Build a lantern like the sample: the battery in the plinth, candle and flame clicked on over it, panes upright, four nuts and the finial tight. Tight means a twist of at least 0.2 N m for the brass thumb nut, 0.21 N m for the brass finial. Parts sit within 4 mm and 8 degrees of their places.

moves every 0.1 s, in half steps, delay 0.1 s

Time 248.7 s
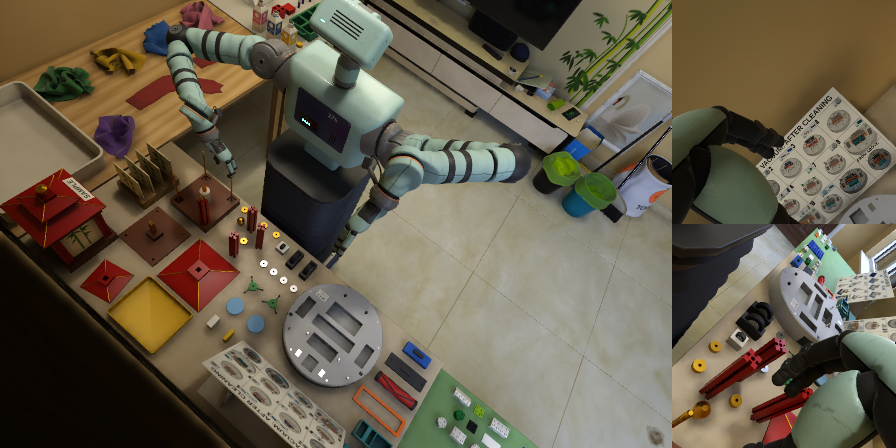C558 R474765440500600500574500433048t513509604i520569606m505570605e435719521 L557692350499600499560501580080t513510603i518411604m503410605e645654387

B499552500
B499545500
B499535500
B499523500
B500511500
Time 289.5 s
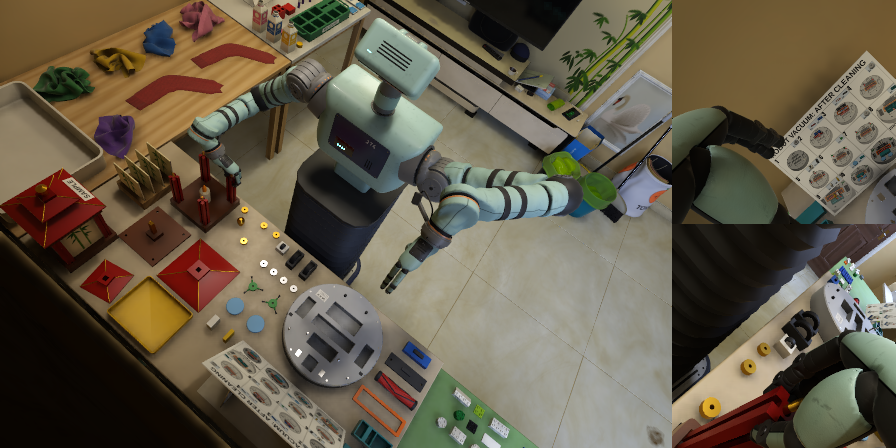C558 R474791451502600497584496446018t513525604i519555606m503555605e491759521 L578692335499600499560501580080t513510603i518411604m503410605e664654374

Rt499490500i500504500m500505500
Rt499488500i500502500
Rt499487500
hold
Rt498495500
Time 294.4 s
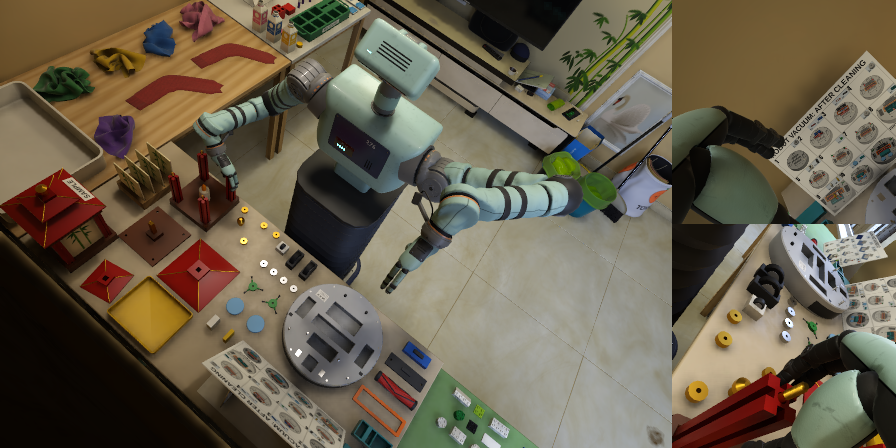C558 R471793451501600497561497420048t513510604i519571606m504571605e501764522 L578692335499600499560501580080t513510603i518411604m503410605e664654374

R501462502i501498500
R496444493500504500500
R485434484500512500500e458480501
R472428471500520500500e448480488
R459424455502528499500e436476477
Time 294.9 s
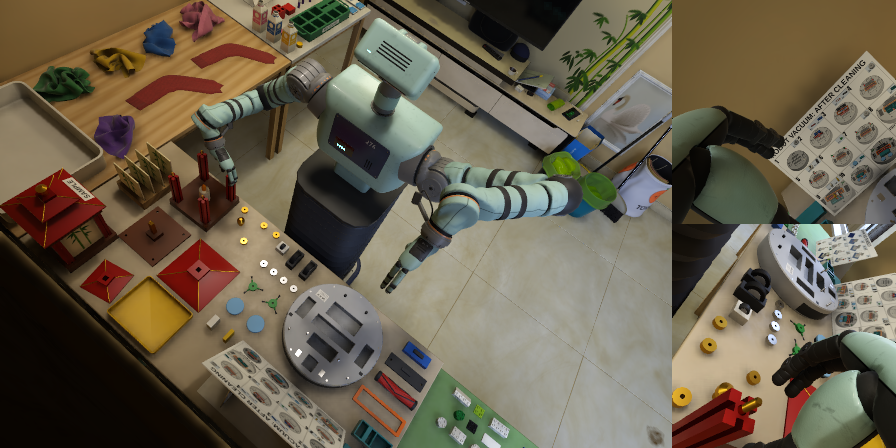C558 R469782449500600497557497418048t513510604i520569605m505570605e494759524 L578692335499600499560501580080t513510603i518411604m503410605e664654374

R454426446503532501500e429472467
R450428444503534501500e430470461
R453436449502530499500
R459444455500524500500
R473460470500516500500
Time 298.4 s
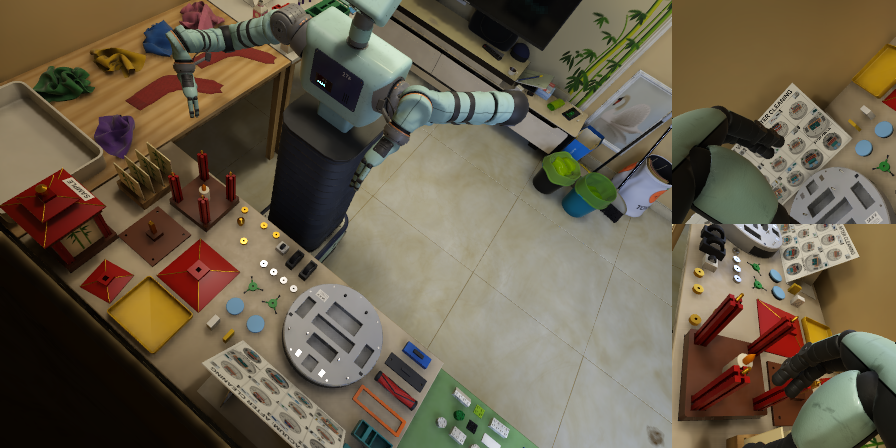C558 R437758495500600500525500403047t513510604i520569605m505570605e454748576 L562692399500600499560501580080t513510603i518411604m503410605e648654438

R470526479500522500500t500511500i500489500m500488500
R459538469500536500500t500504500i500495500m500494500
R449544461500546500500t500505500i500498500e520540457
R447546458499552503500t500500501i500498500m500498500
R450548459499556503500t500503500i500496500m500496500
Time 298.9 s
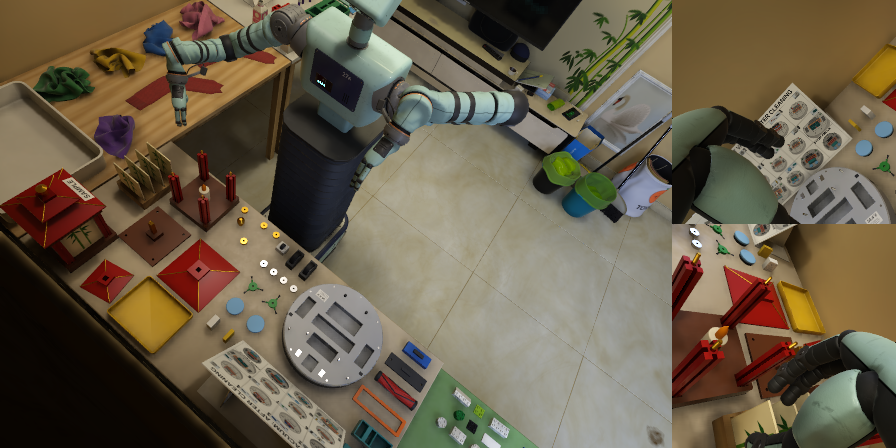C558 R426768487501600500494500400032t513517604i520561605m505562605e458756566 L562692399500600499560501580080t513510603i518411604m503410605e648654438

R450546459499556503500t500501500i500499500m500499500
R451544460499554503500t500508498i499496499m500496499
R456542464499546503500t500502500i500499500m500498500
R462536470499536503500t500503500i500497500m500498500
R468528476499526503500t501508498i500495499m500496499
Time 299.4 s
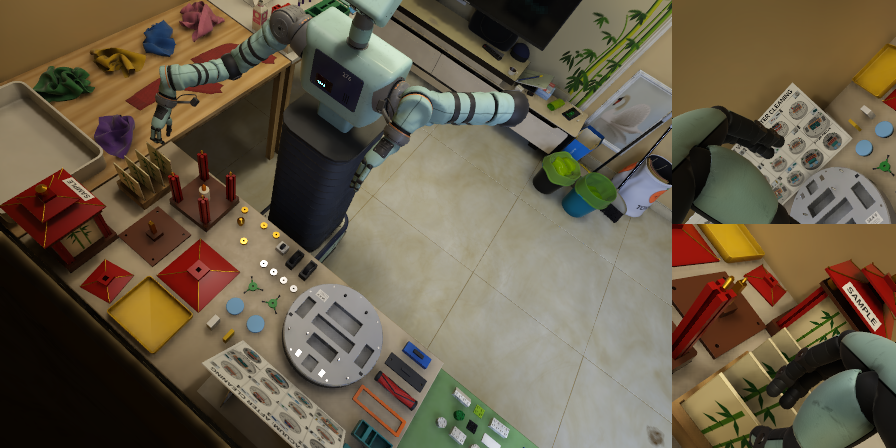C558 R413781476501600500449501414023t513522604i520557605m505558605e461761553 L562692399500600499560501580080t513510603i518411604m503410605e648654438

R475520483501518502500t500499500i500501500m500500501
R487508491501510502500m500501501
hold
Ri500501500m500501500
R501498502
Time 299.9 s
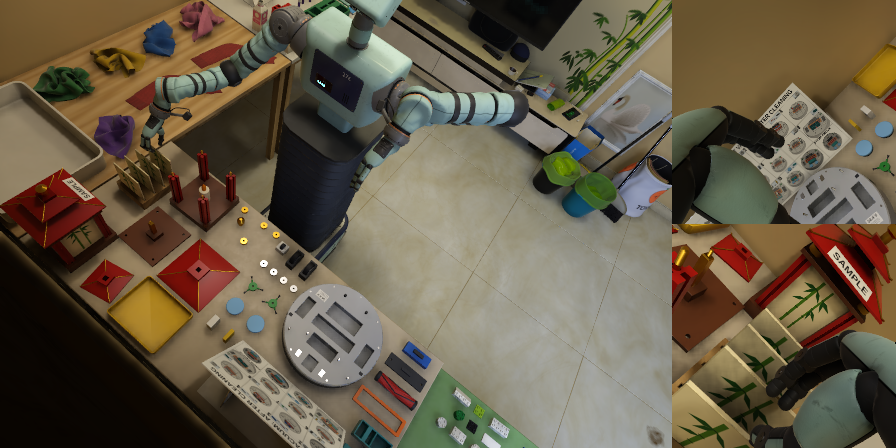C558 R409785472500600501440501420023t513522604i520558605m505557606e461762549 L562692399499600499560501580080t513510603i518411604m503410605e648654438

R501502502e507506496
R502516506498500501500
R504532510
R503536508
R500532504
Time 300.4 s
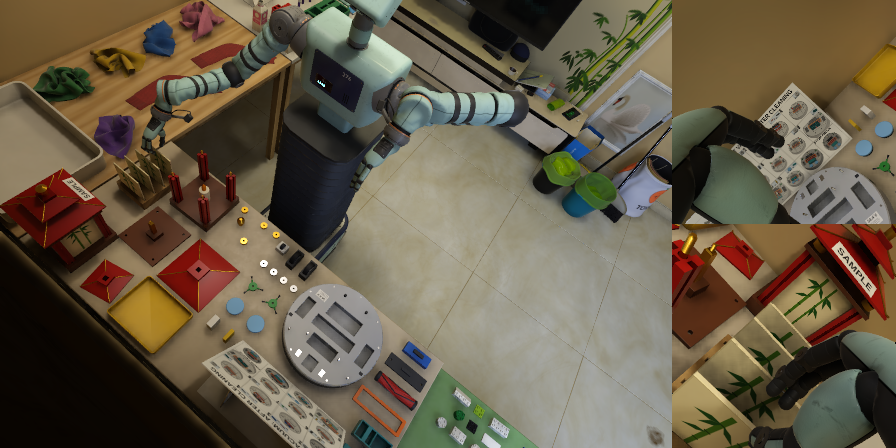C558 R409790473500600500440500420024t513521604i520558605m505558606e464764550 L562692399499600499560501580080t513510603i518411604m503410605e648654438

R502526503
R502522503
R501512502
hold
hold
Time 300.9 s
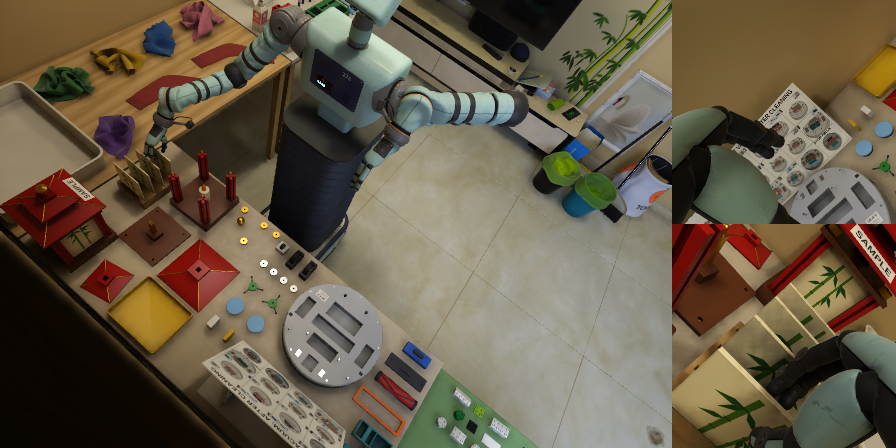C558 R409796474500600500440500420024t513521604i520558605m505558606e465765550 L562692399499600499560501580080t513510603i518411604m503410605e648654438

hold
hold
hold
R499496503
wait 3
Rt499503501i499497500m498496500
Rt500505501m498494499
R501498502t500506500i499497500
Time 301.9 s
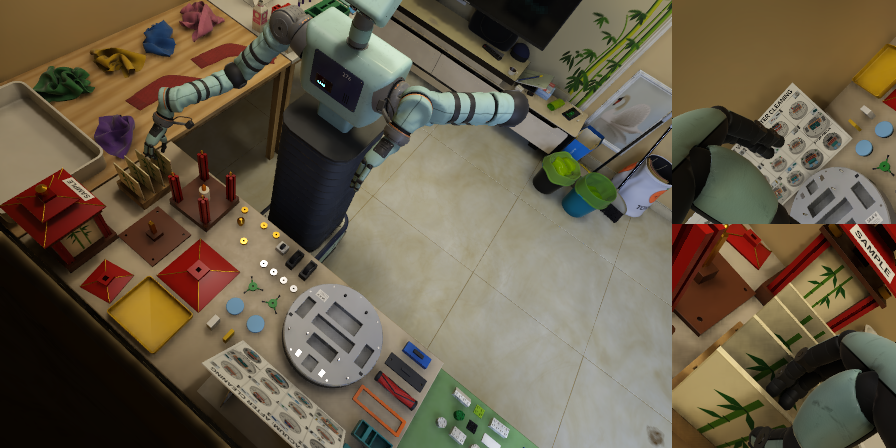C558 R409796474500600500440500420021t512522605i519556605m504556606e465765550 L562692399499600499560501580080t513510603i518411604m503410605e648654438

Rt501508499i499496500m500494498
Rt501508499i499496500m500494498
Rt501508499i500496499m500495498
Rt501508499i500495499m500495499
Rt501506499i500495499m500495499
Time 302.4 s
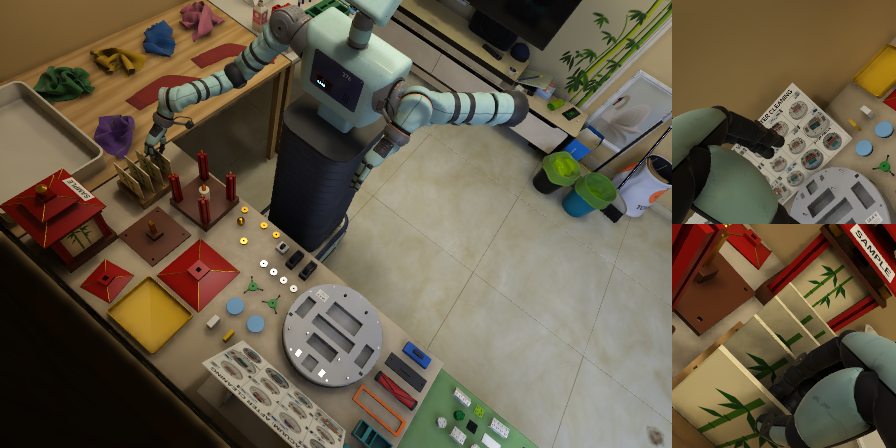C558 R409796474500600500440500420004t514533604i518550605m503547603e465765550 L562692399499600499560501580080t513510603i518411604m503410605e648654438

Rt501509497i499496499
Rt501511496i499495499m501494497
Rt501512496i499495499m501493497
Rt500512495
R501492502t500513495i500493497m500493496
R501470502t500514494
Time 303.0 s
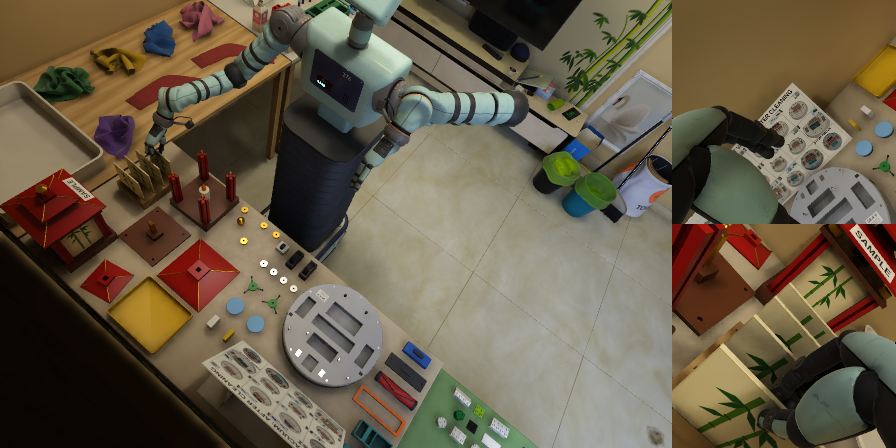C558 R409796474500600500440500420000t514535604i518547605m504546604e465765550 L562692399499600499560501580080t513510603i518411604m503410605e648654438

R501440502
R502416503
R501398502
R500384500
R503376498
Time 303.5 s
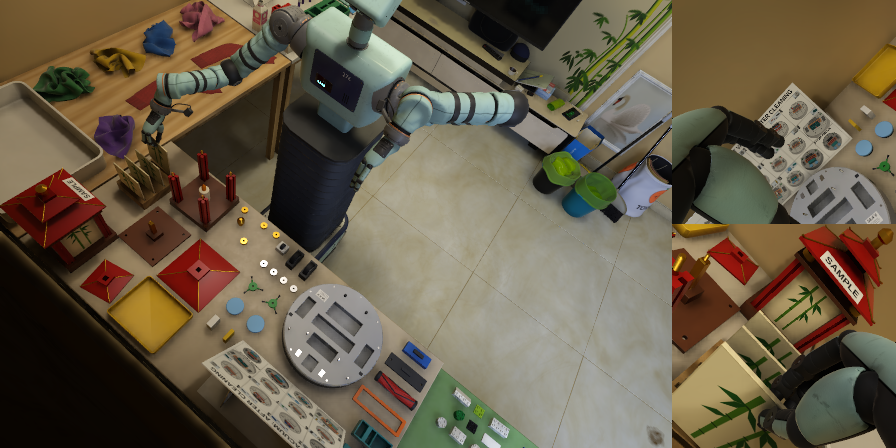C558 R409776474499600500440499420000t514535604i518547604m504546603e458759549 L562692399500600499560501580080t513510603i518411604m503410605e648654438

R511374491500498500500e455458467
R520378480
R537392457502498499500
R554410437
R567440424499498498500e486466426
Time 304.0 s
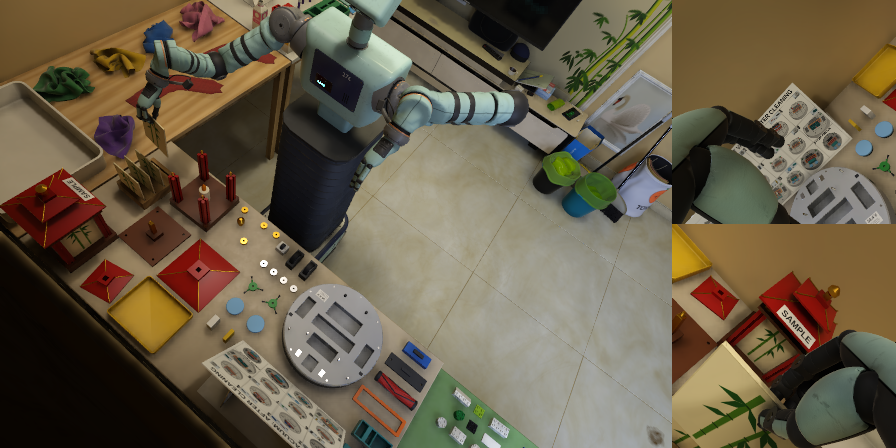C558 R415745466499600500441500420000t514535604i519547604m504546603e447746536 L562692399500600499560501580080t513510603i518411604m503410605e648654438

R575468414499498498500e504482421
R577490413e515490424
R573502418e524496430
R561512432
R546522449498498501500
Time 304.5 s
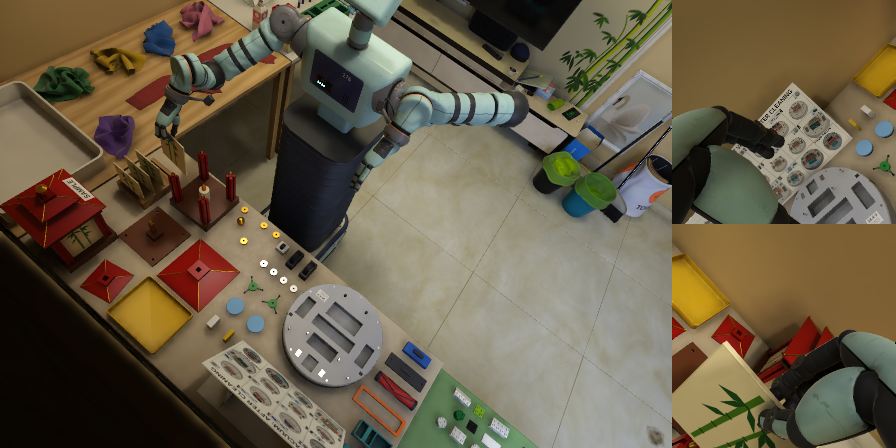C558 R435740443500600501441500419000t514535604i519547604m504546603e451744517 L562692399500600499560501580080t513510603i518411604m503410605e648654438

R530528469
R516530485
R507520496
hold
hold
